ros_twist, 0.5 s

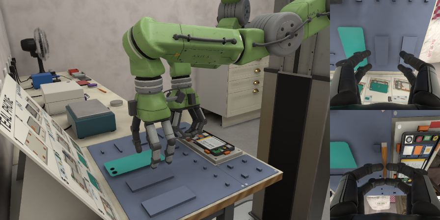R 420 9 44, 1 21 -98, -100 -1 -1, 3, tips 18 -10 131, 18 10 131, -18 6 129, -18 -6 129. L 575 95 81, 0 0 -100, 0 100 0, 64, tips 18 40 147, 18 -40 147, -18 -40 147, -18 40 147. Base. Camera 788 562 359, -45 -84 -32, -88 48 -4

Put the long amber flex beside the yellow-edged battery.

right_twist: {linear: {x: -0.096, y: 0.062, z: -0.027}, angular: {x: 0.01, y: 0.00, z: -0.01}}
right_gripper: {position: 0.000}
right_thumb: {thumb_x: 0.000, thumb_y: 0.000, thumb_z: 0.000}
right_index: {index_x: 0.000, index_y: 0.000, index_z: 0.000}
right_middle: {middle_x: 0.000, middle_y: 0.000, middle_z: 0.000}
right_ring: {ring_x: 0.000, ring_y: 0.000, ring_z: 0.000}
left_twist: {linear: {x: 0.000, y: 0.000, z: 0.000}, angular: {x: 0.00, y: 0.00, z: 0.00}}
left_gripper: {position: 0.064}
left_thumb: {thumb_x: 0.000, thumb_y: 0.000, thumb_z: 0.000}
left_index: {index_x: 0.000, index_y: 0.000, index_z: 0.000}
left_middle: {middle_x: 0.000, middle_y: 0.000, middle_z: 0.000}
left_ring: {ring_x: 0.000, ring_y: 0.000, ring_z: 0.000}
cmd_vel: {linear: {x: 0.000, y: 0.000}, angular: {z: 0.000}}
